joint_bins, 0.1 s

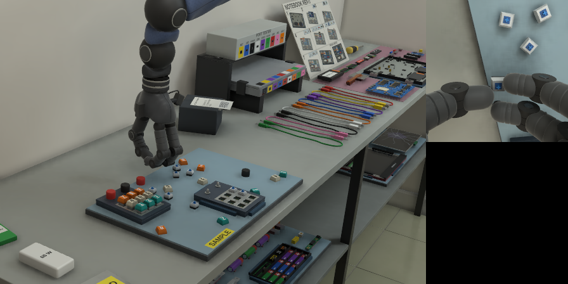R joints 100 5 -116 83 -66 12 5, 808 107 52, 1 0 -100, -96 28 -1, 2, tips 0 -15 159, 15 15 161, -15 5 158. Torso joints 684. Base. Camera 38 1236 654, 44 -82 -37, -86 -50 7

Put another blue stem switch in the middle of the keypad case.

130 130 129 139 129 125 133 0 128 128 128 128 128 128 128 128 128 128 128 128 128
